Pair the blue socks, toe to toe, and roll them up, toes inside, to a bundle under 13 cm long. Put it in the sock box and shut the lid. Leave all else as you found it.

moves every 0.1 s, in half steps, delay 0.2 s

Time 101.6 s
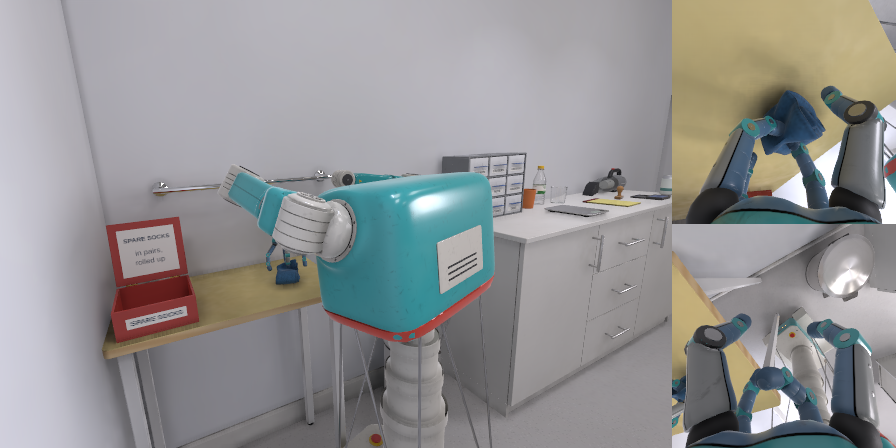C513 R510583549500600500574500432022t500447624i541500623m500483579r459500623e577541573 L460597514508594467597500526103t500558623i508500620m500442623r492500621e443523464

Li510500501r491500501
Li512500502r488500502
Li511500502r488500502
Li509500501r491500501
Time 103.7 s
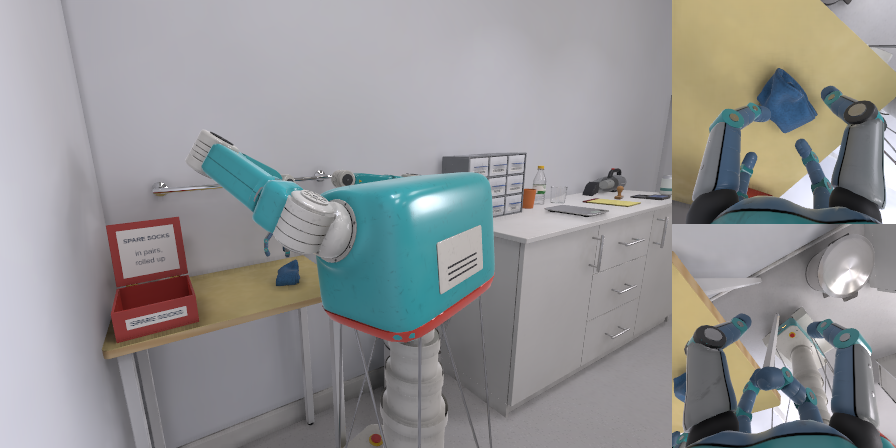C513 R510583549500600500574500432022t500447624i541500623m500483579r459500623e577541573 L461583509500600500597500526103t500558623i528500623m500442623r472500623e433503447

Lt500507500i518500502m500494500r481500502
Lt500506499i519500500m500494500r481500500
Li518500498r481500498
Li516500498r484500498
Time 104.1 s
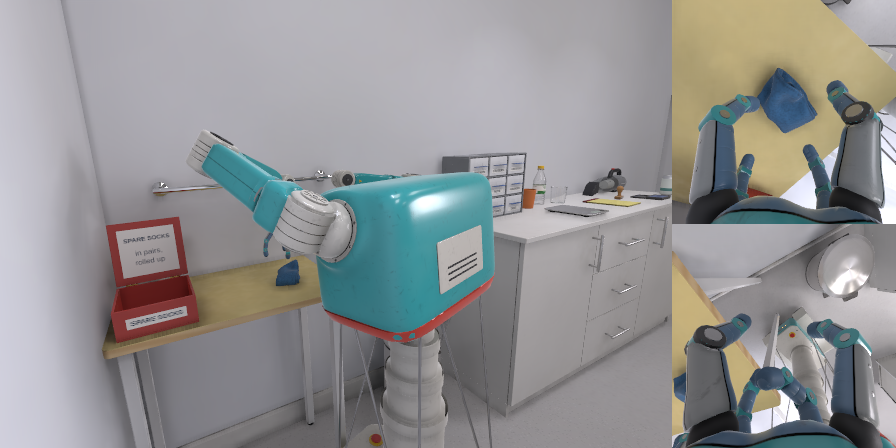C513 R510583549500600500574500432022t500447624i541500623m500483579r459500623e577541573 L461583509500600500597500526120t500567623i550500625m500434624r450500625e434503447

Li512500499r488500499
Li508500499r492500499
Lt500499500i506500499r494500499
Li504500500
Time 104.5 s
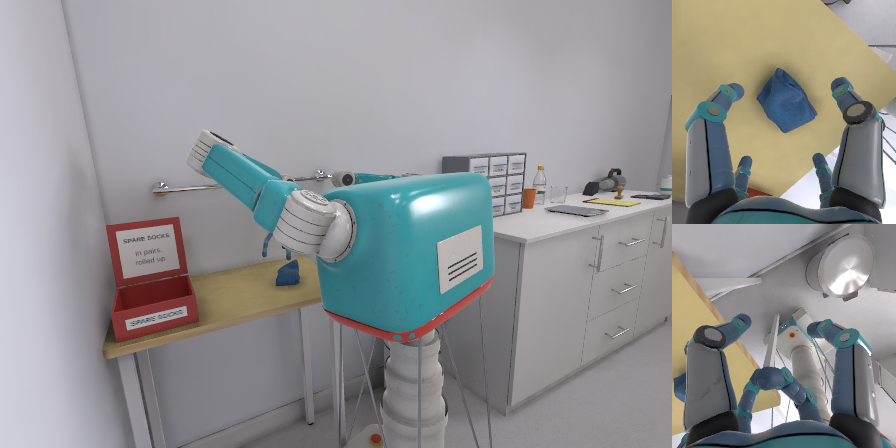C513 R510583549500600500574500432022t500447624i541500623m500483579r459500623e577541573 L461583509500600500597500526124t500569623i564500623m500432624r436500624e433503447

Lr497500500
Li501500500
L499500498
L498512496
L497530493
L499554492
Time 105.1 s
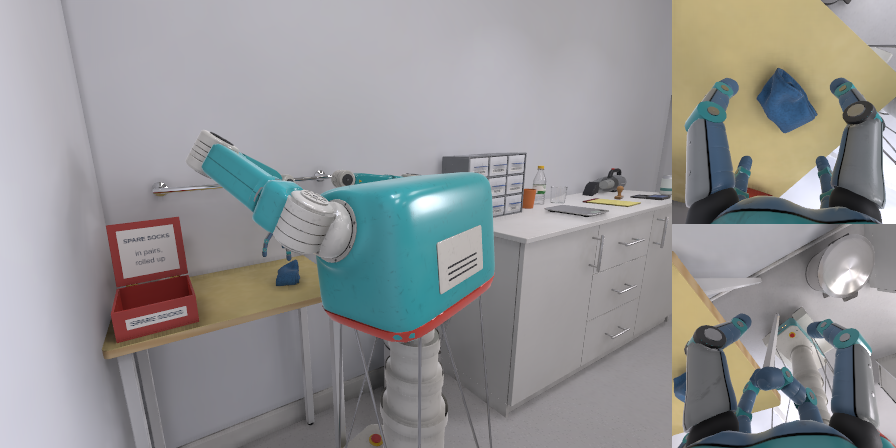C513 R510583549500600500574500432022t500447624i541500623m500483579r459500623e577541573 L461584508500600500597500526123t500568623i567500623m500432624r432500623e433504447

L498568494501500502500
L498564496
L501550497
L502536499
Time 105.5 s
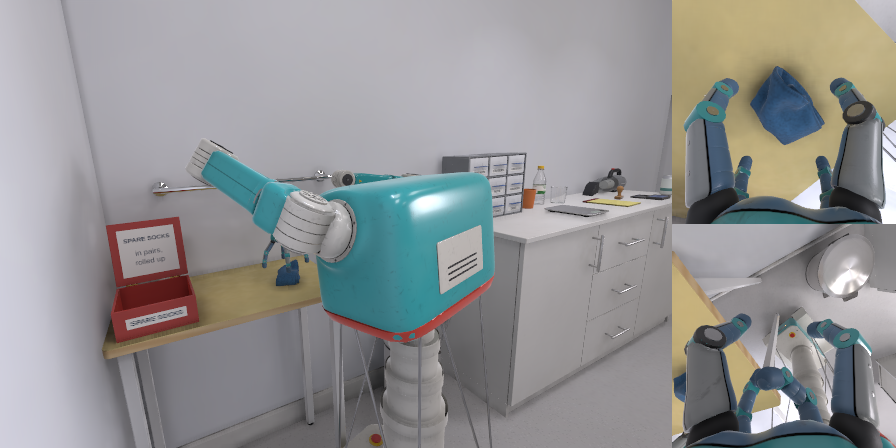C513 R510583549500600500574500432022t500447624i541500623m500483579r459500623e577541573 L460597507500600500597500526123t500568623i567500623m500432624r432500623e432511449

L502526499e505512511
L500512500
L500500500
hold
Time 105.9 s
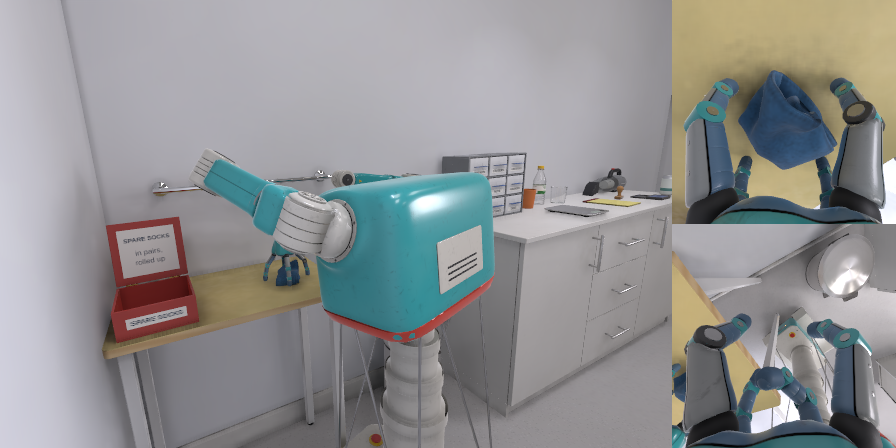C513 R510583549500600500574500432022t500447624i541500623m500483579r459500623e577541573 L460604507500600500597500526123t500568623i567500623m500432624r432500623e432514451

hold
Lt500489501i489500501m500508501r509500501
Lt500472505i481500504m500519504r519500504
Lt500472504i481500503m500519503r519500503
Lt500477501i482500502m500519502r519500502
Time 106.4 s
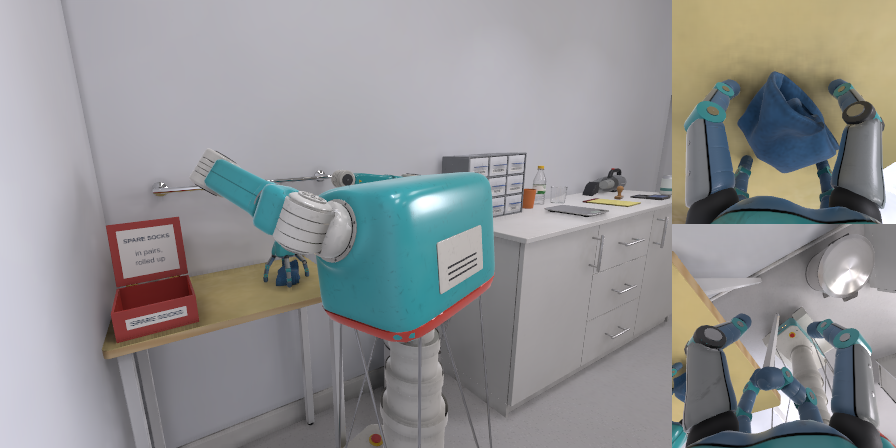C513 R510583549500600500574500432022t500447624i541500623m500483579r459500623e577541573 L460604507500600500597500526097t500552626i556500625m500442626r442500625e432514451

Lt500488498i482500500m500518500r519500500
Lt500491498i484500500m500515499r517500500
Lt500493496i485500499m500512498r515500499
Li486500499m500509497r514500499
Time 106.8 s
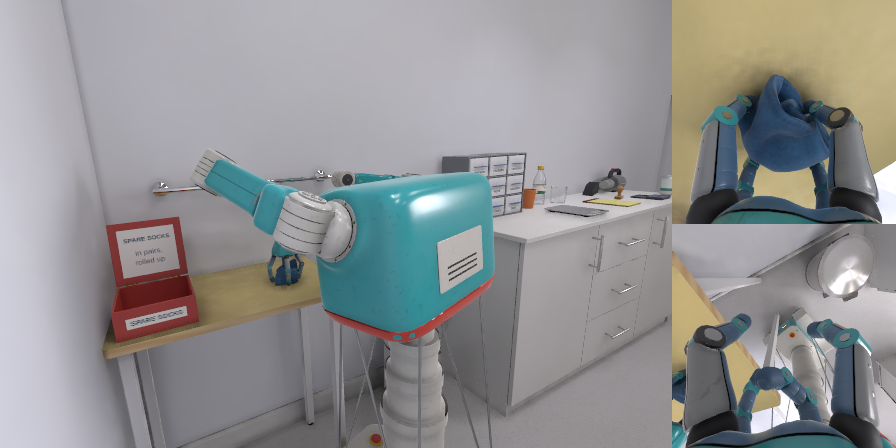C513 R510583549500600500574500432022t500447624i541500623m500483579r459500623e577541573 L460604507500600500597500526062t500535626i539500626m500460627r461500626e432514451

Lt500497498i487500499m500507497r514500499
Li487500499r513500499
Li487500498r513500498
Li489500498r511500498
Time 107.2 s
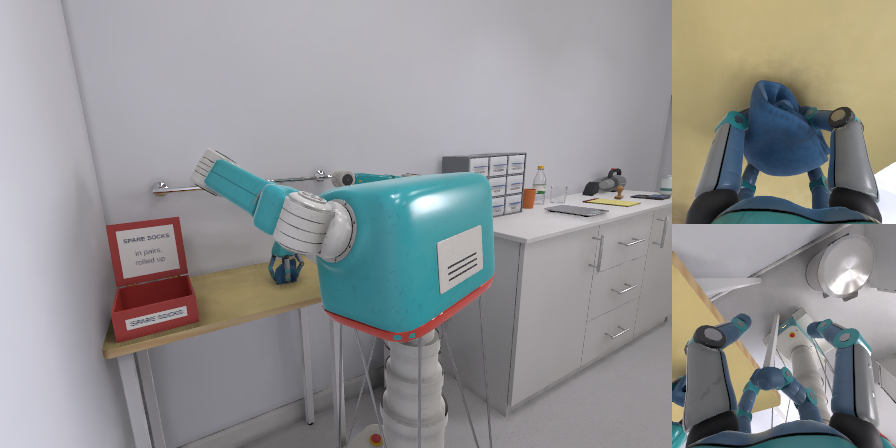C513 R510583549500600500574500432022t500447624i541500623m500483579r459500623e577541573 L460604507500600500597500526047t500530623i525500626m500469623r475500626e432514451

Lr508500498
hold
L498486496
L495468493
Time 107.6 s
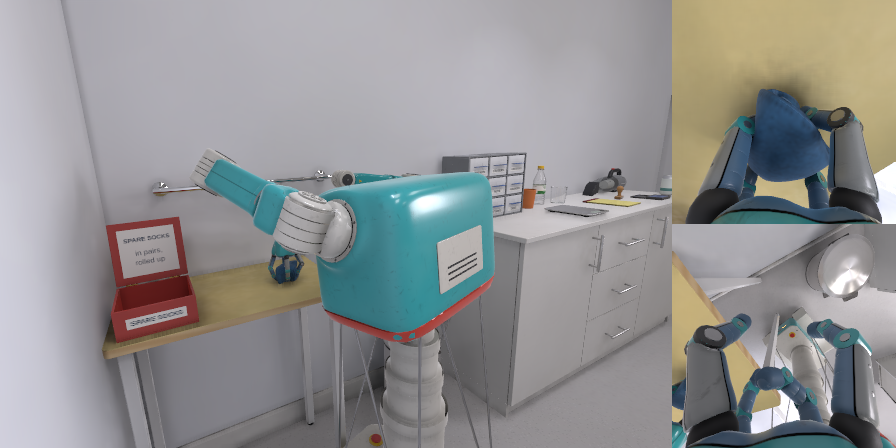C513 R510583549500600500574500432022t500447624i541500623m500483579r459500623e577541573 L460604507500600500597500526047t500530623i516500624m500470623r484500624e432514451

L490442491
L486422487
L476414480500502500500
L463418470500504500500
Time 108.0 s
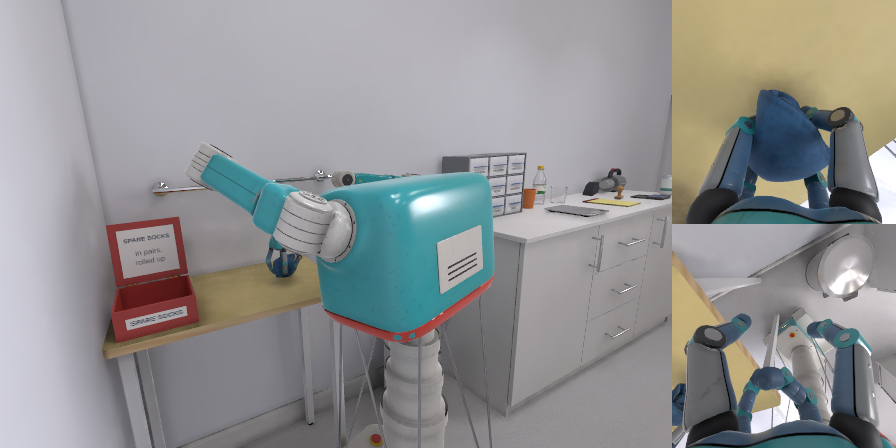C513 R510583549500600500574500432022t500447624i541500623m500483579r459500623e577541573 L458593506500600500597500526046t500530623i515500624m500470623r484500624e431507446

L444440456500510500500e474470435
L427466446500514500500e467486427
L416484436500518500500e462500421
L410492432498520501500e462508416
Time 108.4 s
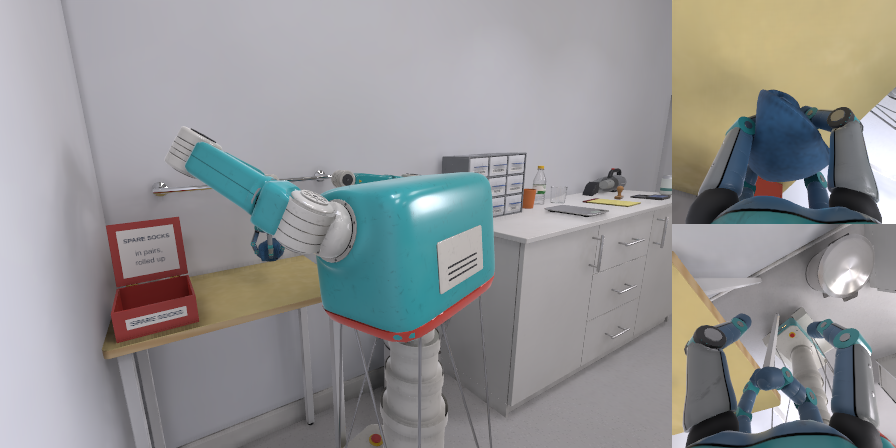C513 R510583549500600500574500432022t500447624i541500623m500483579r459500623e577541573 L444580495500600501598500518046t500530623i515500624m500470623r485500624e425501432

L410494432498520501500e469510418
L410494432500520500500e476512419
L409494430500520500500e481512421
L409494430498520501500
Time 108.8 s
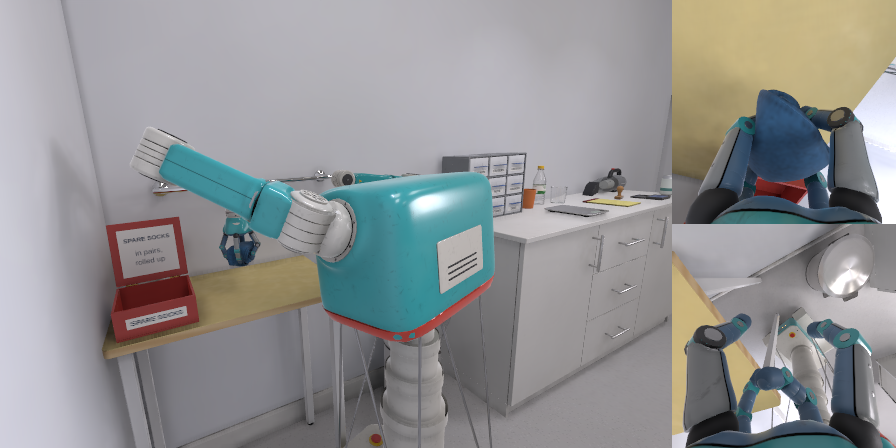C513 R510583549500600500574500432022t500447624i541500623m500483579r459500623e577541573 L426579482500600501600500504046t500530623i515500624m500470623r485500624e418503413

L408494433498520501500
L410494432500520500500
L409494430500520500500
L409494430498520501500e501508452
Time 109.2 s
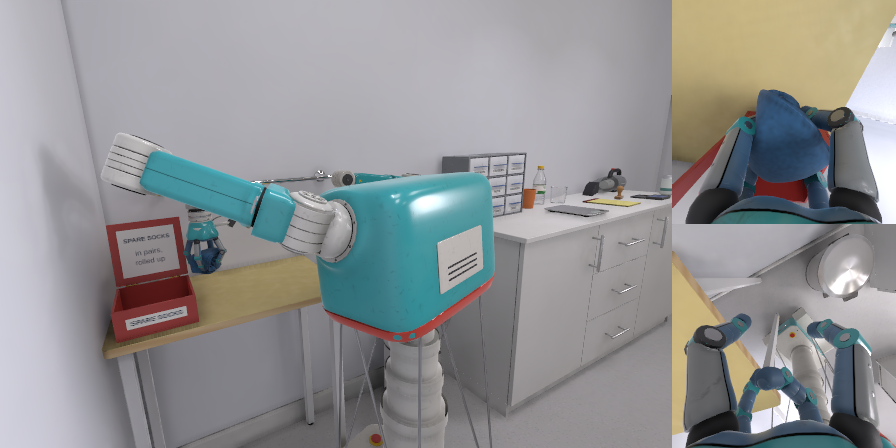C513 R510583549500600500574500432022t500447624i541500623m500483579r459500623e577541573 L406579467501600500599500489046t500530623i515500624m500470623r485500624e416507397

L419494439500520500500
L430492447501518502500
L448496459499512503500
L464496472498508501500
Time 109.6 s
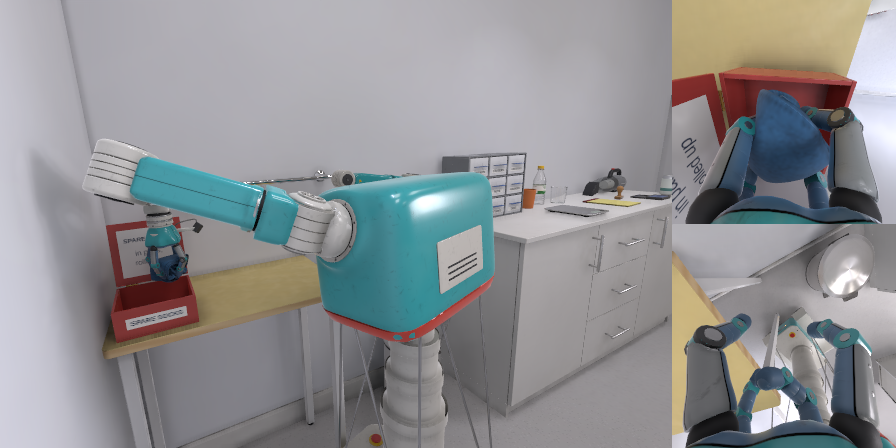C513 R510583549500600500574500432022t500447624i541500623m500483579r459500623e577541573 L386578452500600500596500474046t500530623i515500624m500470623r485500624e416509388

L481496486500504500500
hold
hold
hold
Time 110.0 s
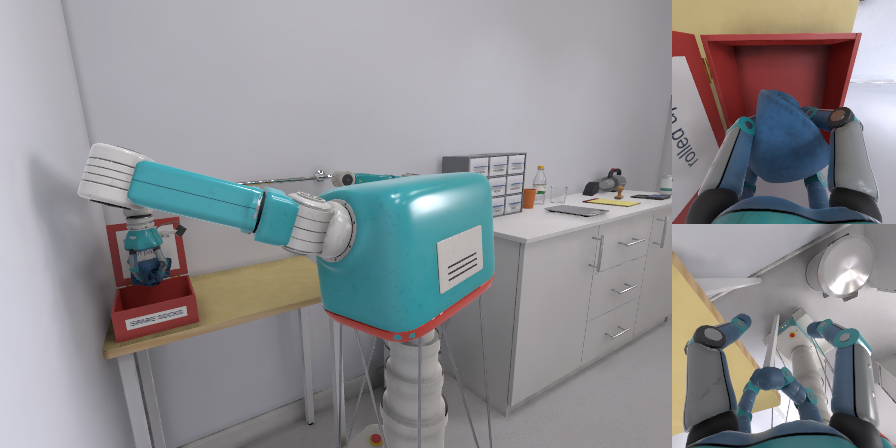C513 R510583549500600500574500432022t500447624i541500623m500483579r459500623e577541573 L383578450500600500596500471046t500530623i515500624m500470623r485500624e416510387

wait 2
L504514498
L504534498
L501560497
L502576499
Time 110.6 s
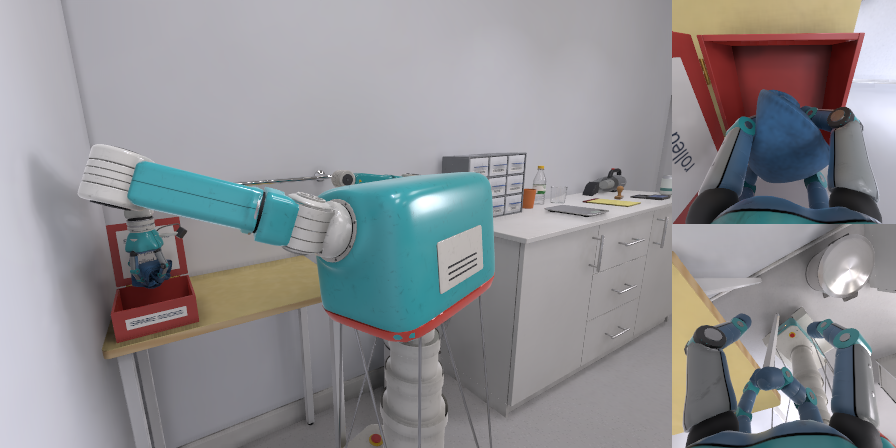C513 R510583549500600500574500432022t500447624i541500623m500483579r459500623e577541573 L383583450500600500596500471046t500530623i515500624m500470623r485500624e415511387

L502576499
L502564499501500502500e493518514
L502546499
L502530499
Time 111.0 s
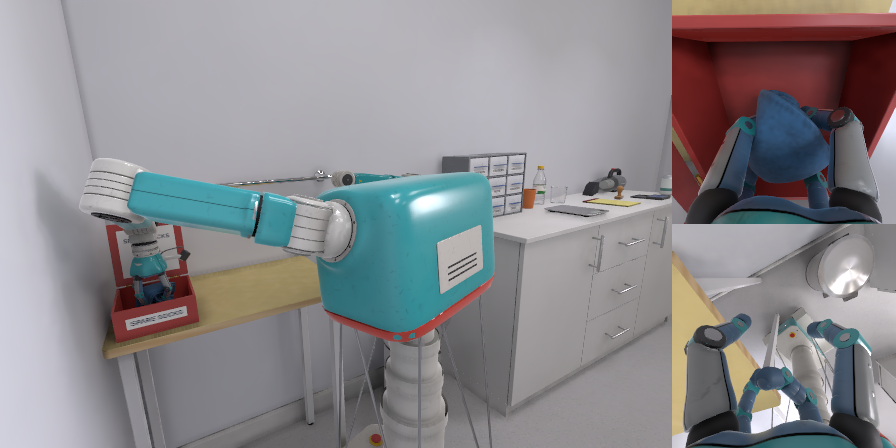C513 R510583549500600500574500432022t500447624i541500623m500483579r459500623e577541573 L383599450500600500596500471046t500530623i515500624m500470623r485500624e413517390

L501514497
hold
hold
hold
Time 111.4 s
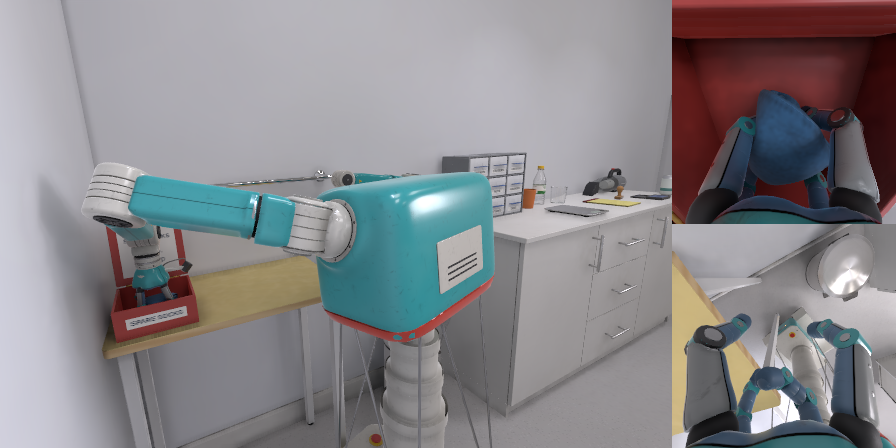C513 R510583549500600500574500432022t500447624i541500623m500483579r459500623e577541573 L383602450500600500596500471046t500530623i515500624m500470623r485500624e413518391

Lt500510500i508500499m500489500r492500499
Lt500520500m500485501
Li509500500m500485500r490500500
Li512500501m500487500r488500501
Li513500501r487500501
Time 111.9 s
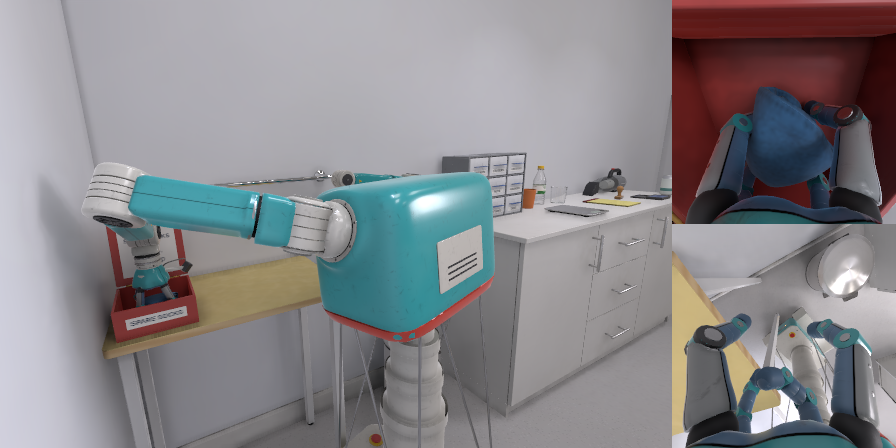C513 R510583549500600500574500432022t500447624i541500623m500483579r459500623e577541573 L383602450500600500596500471074t500545623i521500623m500458624r478500623e413518391

Li513500501r487500501
Li513500500r486500500
Li513500500r486500500
Li513500499r487500499
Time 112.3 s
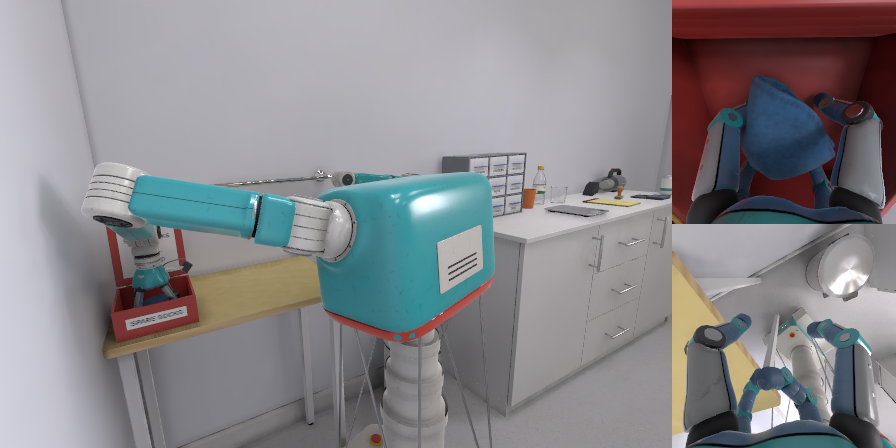C513 R510583549500600500574500432022t500447624i541500623m500483579r459500623e577541573 L383602450500600500596500471085t500549623i535500624m500451623r464500624e413518391

Li511500499r490500499
hold
hold
hold
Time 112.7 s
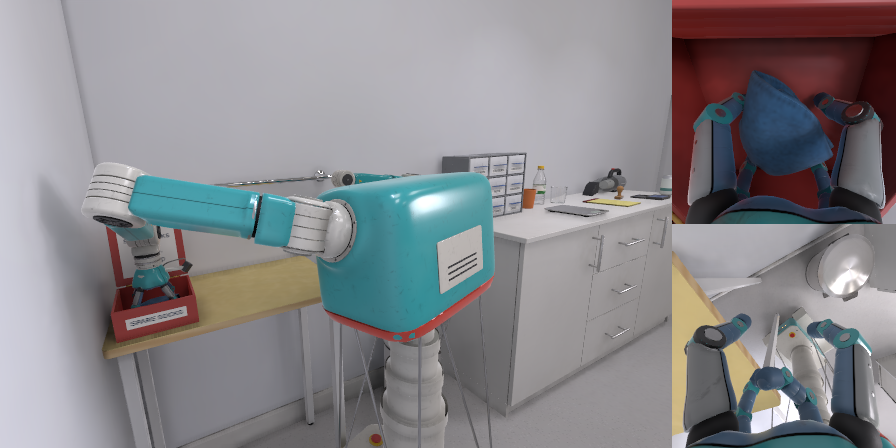C513 R510583549500600500574500432022t500447624i541500623m500483579r459500623e577541573 L383602450500600500596500471086t500549623i548500624m500451623r451500623e413518391

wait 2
L501482497
L501464497
L503442497
L504424494
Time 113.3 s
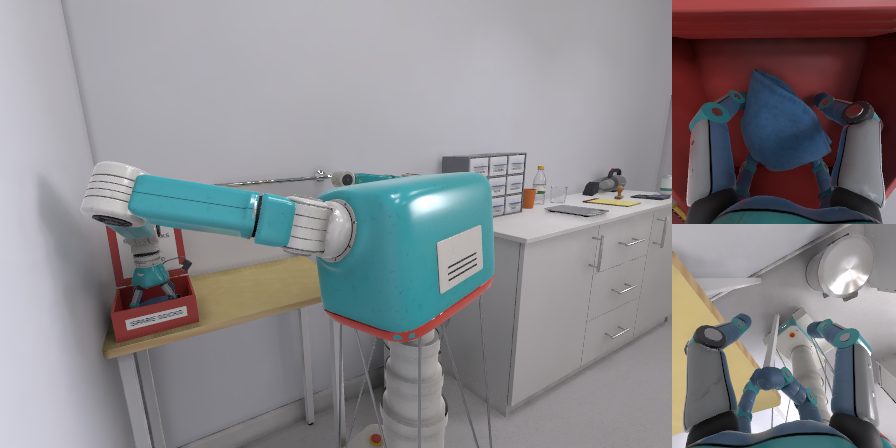C513 R510583549500600500574500432022t500447624i541500623m500483579r459500623e577541573 L383599450500600500596500471086t500549623i549500623m500451623r450500623e413517390

L504416494
L504422494
L502440495
L500460496e506484498
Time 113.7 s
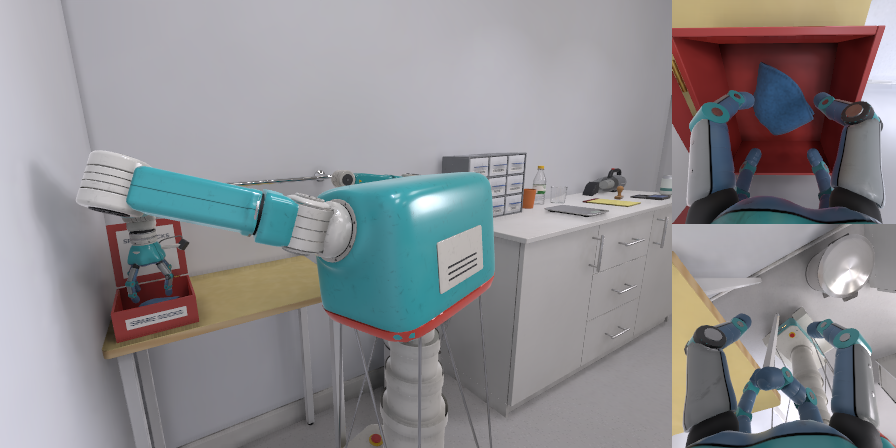C513 R510583549500600500574500432022t500447624i541500623m500483579r459500623e577541573 L384583449500600500596500471086t500549623i549500623m500451623r450500623e415512385

L501478497
hold
hold
hold
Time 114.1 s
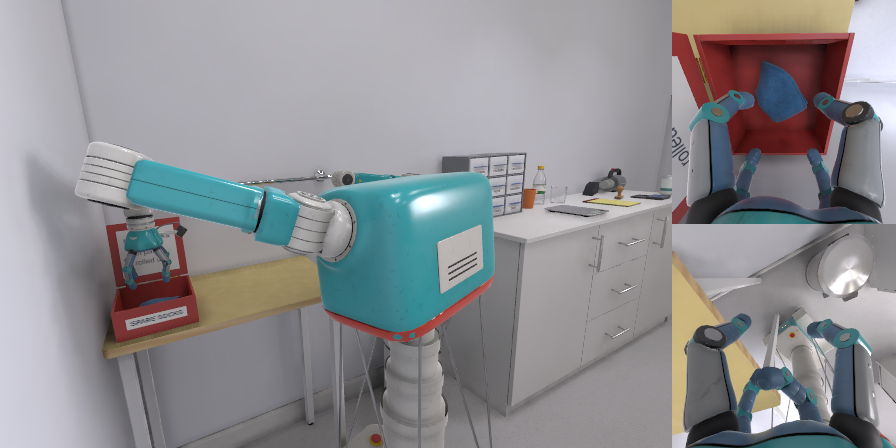C513 R510583549500600500574500432022t500447624i541500623m500483579r459500623e577541573 L384578448500600500596500471086t500549623i549500623m500451623r450500623e416510385

L504484505500492500500t500508500i508500500m500492500r492500500
L508468509500484500500t500517500i517500500m500483500r484500500
L513446516500472500500t500514501i517500500m500483500r483500500
L518430523500460500500t500512500
L523414529500452500500
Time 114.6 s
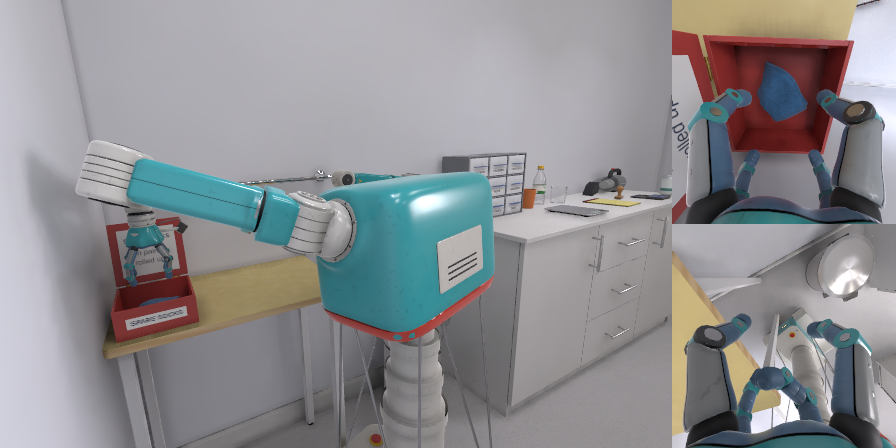C513 R510583549500600500574500432022t500447624i541500623m500483579r459500623e577541573 L385573450500600500598500480107t500560623i560500624m500440624r441500624e417508386

L527404532500446500500
L527402532500444500500t500500499e515458530
L526402535499444498500t500499500
L514420542499454498500
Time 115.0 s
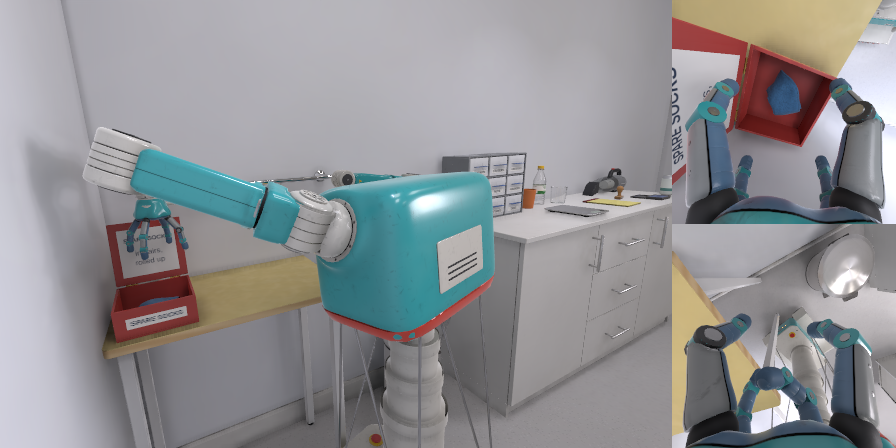C513 R510583549500600500574500432022t500447624i541500623m500483579r459500623e577541573 L390555457500600500598500517122t500568623i567500623m500433624r433500623e419500391

L499442553500466500500
L482470560500480500500
L474492561
L475502548
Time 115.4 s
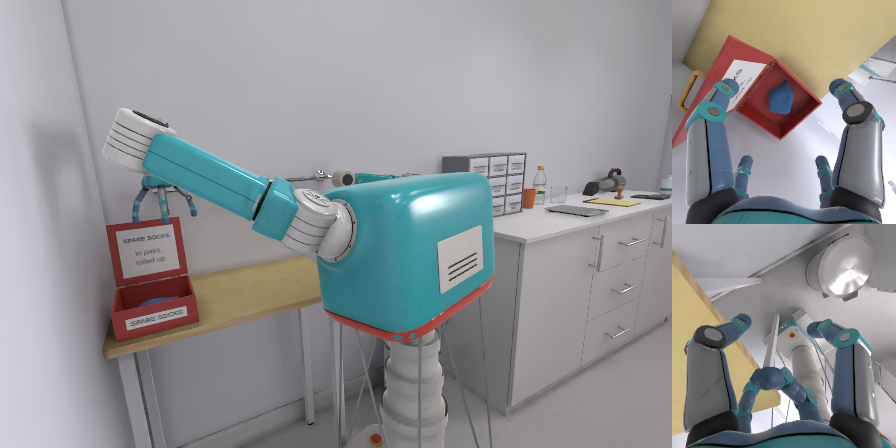C513 R510583549500600500574500432022t500447624i541500623m500483579r459500623e577541573 L390539469500600499588500548121t500567623i567500623m500433624r432500623e421496405

L483502531
L493498514
hold
hold
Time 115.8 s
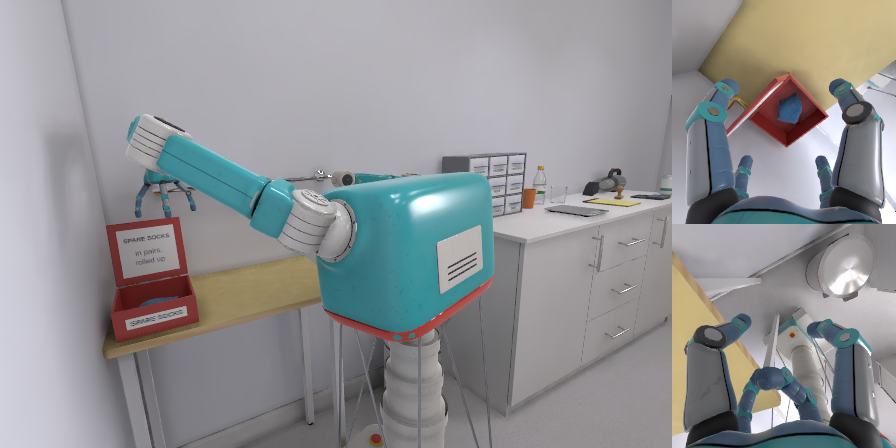C513 R510583549500600500574500432022t500447624i541500623m500483579r459500623e577541573 L386540477501600499588500548121t500567623i567500623m500433624r432500623e421498415

hold
L501512497
L502530495503500501500
L502548490
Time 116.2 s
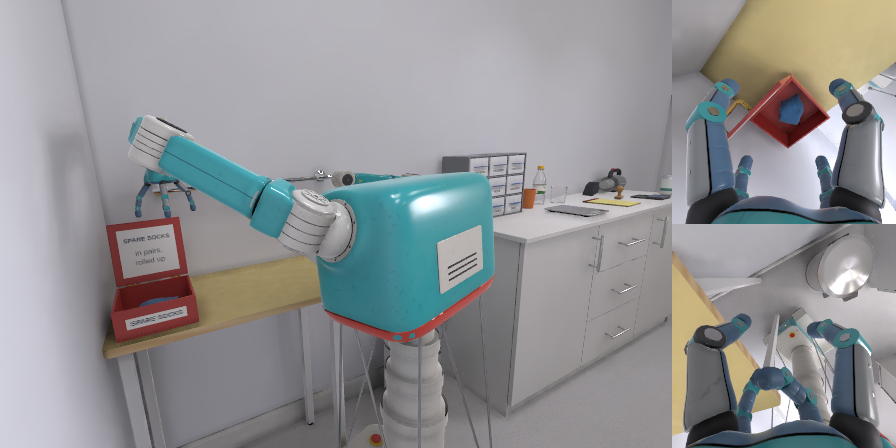C513 R510583549500600500574500432022t500447624i541500623m500483579r459500623e577541573 L386540477500600499588500548121t500567623i567500623m500433624r432500623e421498414

L508554483e489512470
L521538463e495500448
L533514440
L540502426
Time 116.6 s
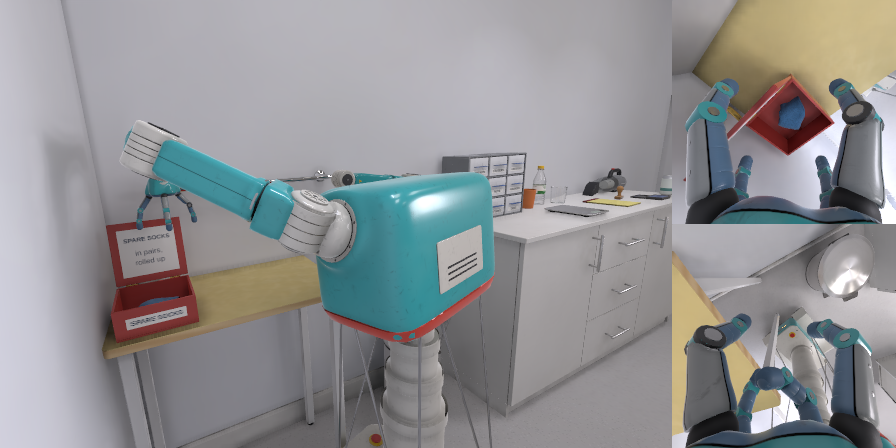C513 R510583550500600500574500432022t500447624i541500623m500483579r459500623e577541573 L388552473500600500588500548121t500567623i567500623m500433624r432500623e419500407

L541502424500500500500
L540508426
L538516427i499500500
L537524430
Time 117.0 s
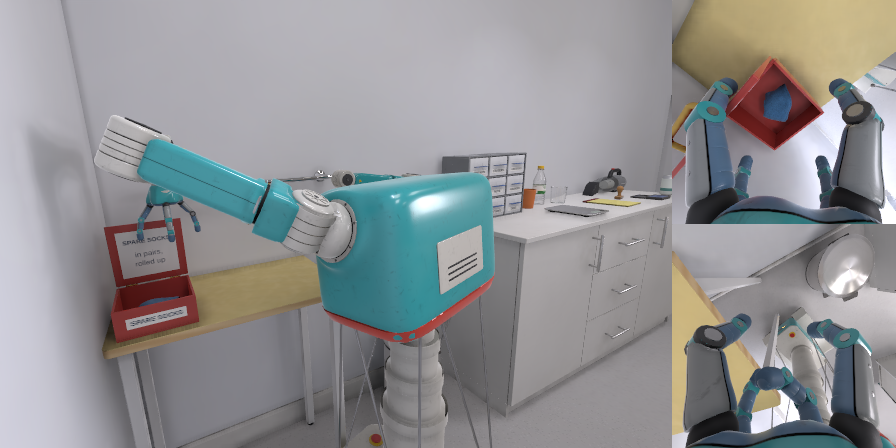C513 R510583549500600500574500432022t500447624i541500623m500483579r459500623e577541573 L397553457499600501588500548121t500567623i569500623m500433624r432500623e420500388

L534532433
L532544438i498500501
L530552444
L527558451
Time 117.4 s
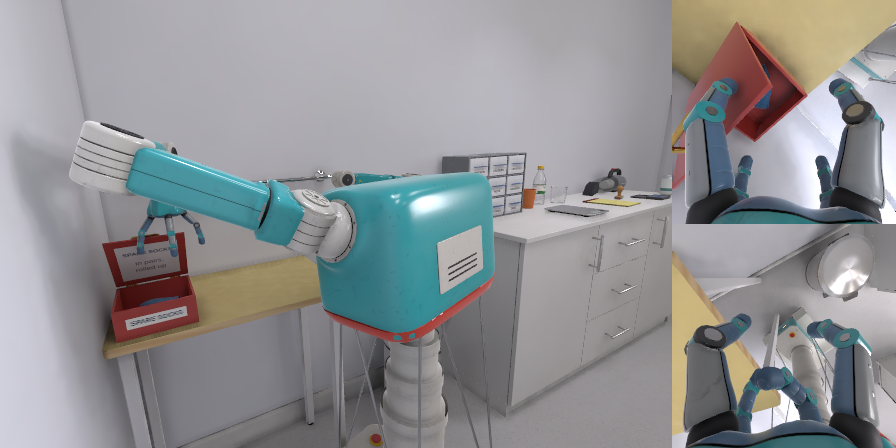C513 R510583549500600500574500432022t500447624i541500623m500483579r459500623e577541573 L403559444500600501588500548121t500567623i568500623m500433624r432500623e423505372

L521562458
L517560469i499500500
L512552477
L507538486
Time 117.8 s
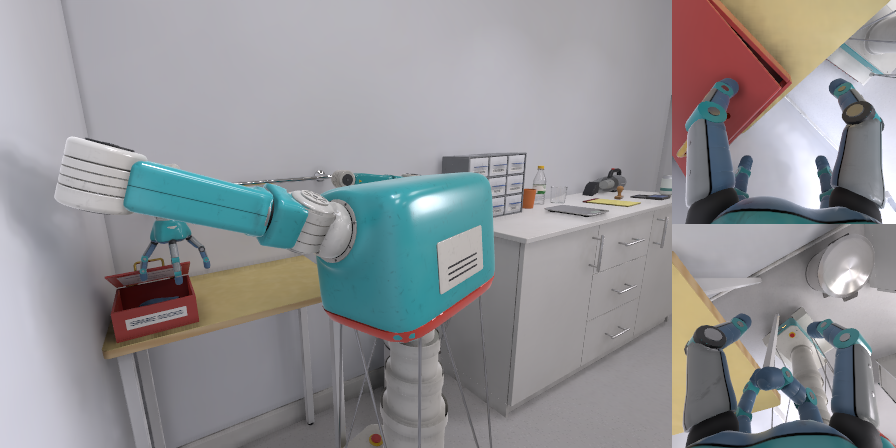C513 R510583549500600500574500432022t500447624i541500623m500483579r459500623e577541573 L409573434500600501588500548121t500567623i567500624m500433624r432500623e425510363

L503528492e500498500
L504522494i501500500
L505514496
L503508497
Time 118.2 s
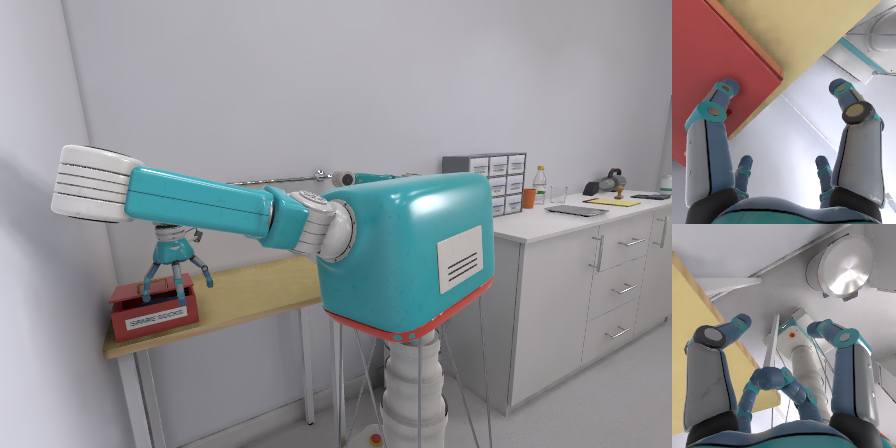C513 R510582549500600500574500432022t500447624i541500623m500483579r459500623e577541573 L410581431500600501588500548121t500567623i567500623m500433624r432500623e425510362

hold
hold
hold
L499498498
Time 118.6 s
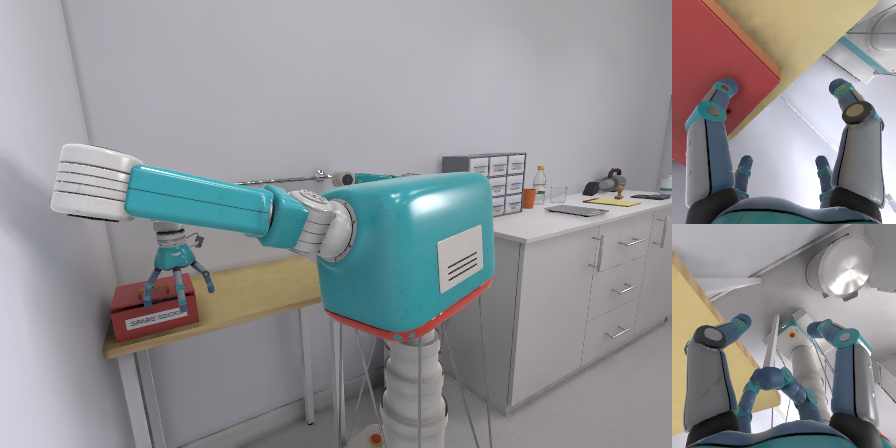C513 R510583549500600500574500432022t500447624i541500623m500483579r459500623e577541573 L411583431500600501588499548121t500567623i568500623m500433624r432500623e425511362

L500500500
L502502499
hold
L501500497
L500502500
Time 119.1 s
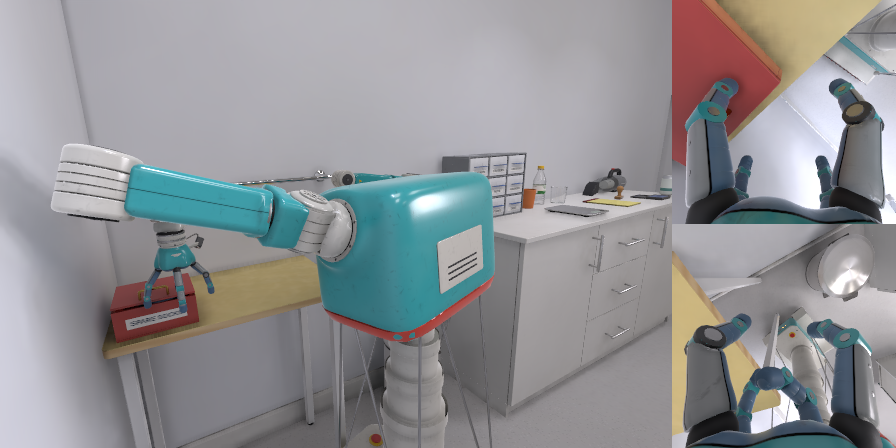C513 R510583549500600500574500432022t500447624i541500623m500483579r459500623e577541573 L411584431500600501588500548121t500567623i568500623m500433624r432500623e425511362

L500502500
L502502499
L501502497
hold
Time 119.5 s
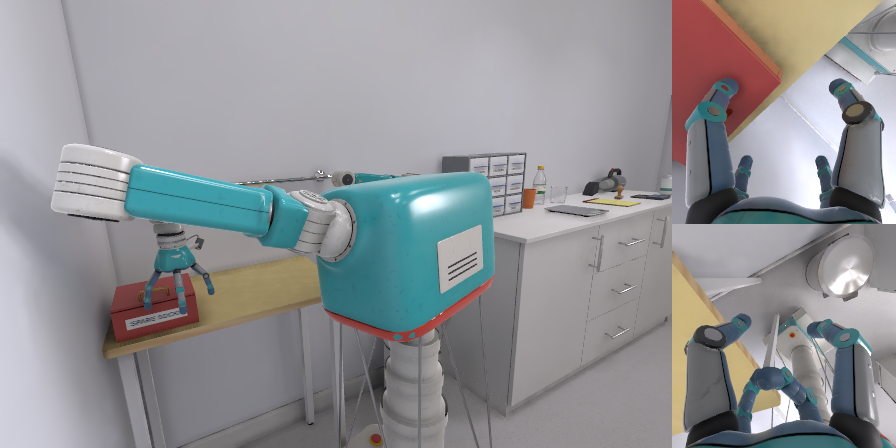C513 R510583549500600500574500432022t500447624i541500623m500483579r459500623e577541573 L411585431500600501588500548121t500567623i568500623m500433624r432500623e425511362

L502500499
L502502499i499500500
L502504499
L501496497
L501496497
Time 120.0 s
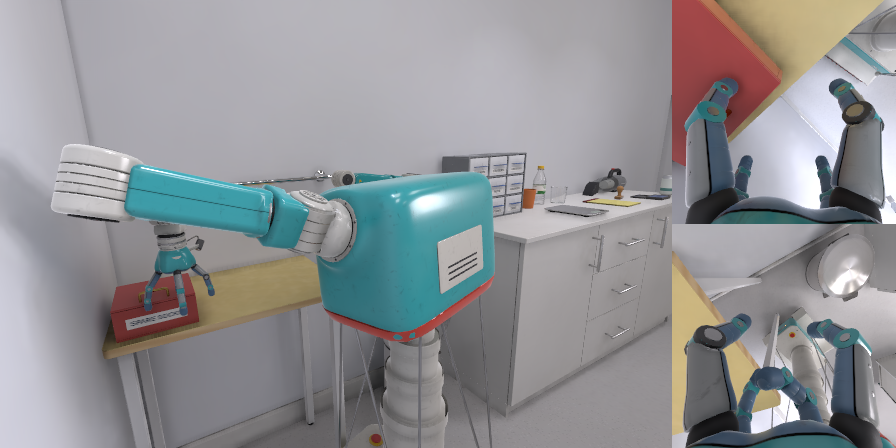C513 R510583549500600500574500432022t500447624i541500623m500483579r459500623e577541573 L411585431500600501588500548121t500567623i568500623m500433624r432500623e425511362

hold
hold
hold
L500498500
L500490500
